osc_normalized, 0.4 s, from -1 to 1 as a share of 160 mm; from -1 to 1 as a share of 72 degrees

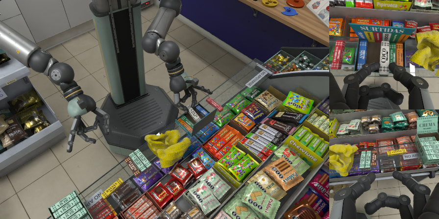R 458 -331 118, 77 11 -63, 14 -99 0, 33, tips 0 -26 145, 23 104 128, 0 25 147, -23 -22 97. L 483 27 70, 56 9 -82, 16 -99 0, 15, tips 0 18 146, 23 -104 128, 0 -15 147, -23 22 98. Base. Camera 935 -373 845, -51 32 -80, 51 86 2

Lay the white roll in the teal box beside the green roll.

[0.000, 0.000, 0.000, 0.000, 0.000, 0.000, 0.48, 0.000, 0.000, 0.000, 0.000, 0.000, 0.000, 0.000, 0.000, 0.000, 0.000, 0.000, 0.000, 0.043, 0.010, -0.082, 0.006, -0.015, -0.001, 0.99, 0.000, 0.000, 0.000, 0.000, 0.000, 0.000, 0.000, 0.000, 0.000, 0.000, 0.000, 0.000, 0.000, 0.000, 0.000]
